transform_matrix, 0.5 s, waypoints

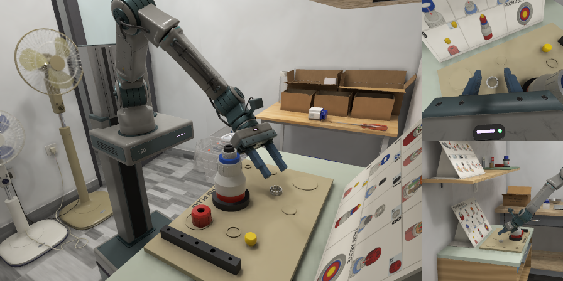R 715 -41 81, 75 -20 -63, -26 -97 1, 46. Camera 980 -554 394, -63 68 -38, 75 66 -6
matrix: 0.607 -0.256 0.752 0.715 -0.156 -0.967 -0.203 -0.041 0.779 0.006 -0.627 0.081; gripper: 0.046

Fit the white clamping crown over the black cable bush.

matrix: 0.606 -0.245 0.757 0.718 -0.150 -0.969 -0.194 -0.038 0.781 0.004 -0.624 0.050; gripper: 0.049
